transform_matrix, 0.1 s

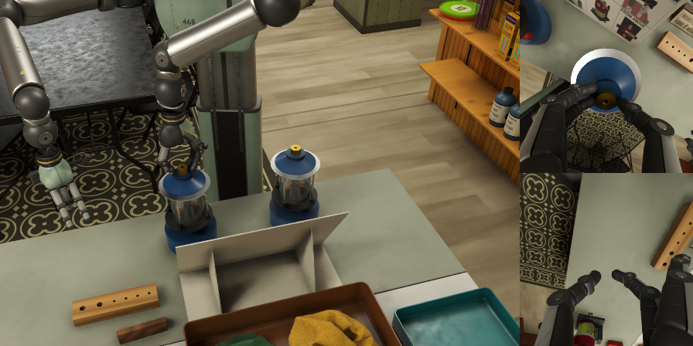R 532 -353 203, 0 0 -100, 75 66 0, 15, tips 0 -17 145, 23 96 135, 0 16 147, -23 103 129. L 444 -51 276, 0 0 -100, 71 -70 0, 33, tips 0 26 145, 23 -23 146, 0 -24 146, -23 -96 135. Base. Camera 1528 268 1146, -77 -8 -63, -8 100 -2
right matrix: -0.665 0.747 0.000 0.532 0.747 0.665 0.002 -0.353 0.002 0.001 -1.000 0.203; gripper: 0.015; thumb: 0.000 -0.017 0.145; index: 0.023 0.096 0.135; middle: 0.000 0.016 0.147; ring: -0.023 0.103 0.129
left matrix: 0.704 0.710 0.000 0.444 0.710 -0.704 -0.001 -0.051 -0.001 0.001 -1.000 0.276; gripper: 0.033; thumb: 0.000 0.026 0.145; index: 0.023 -0.023 0.146; middle: 0.000 -0.024 0.146; ring: -0.023 -0.096 0.135
base: 0.000 0.000 0.000

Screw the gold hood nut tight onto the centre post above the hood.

right matrix: -0.665 0.747 0.000 0.532 0.747 0.665 0.001 -0.353 0.000 0.001 -1.000 0.203; index: 0.023 0.100 0.132; ring: -0.023 0.102 0.129
left matrix: 0.263 0.965 0.004 0.446 0.965 -0.263 -0.008 -0.053 -0.007 0.006 -1.000 0.277; gripper: 0.032; thumb: 0.000 0.025 0.145; index: 0.023 -0.023 0.147; ring: -0.023 -0.100 0.131
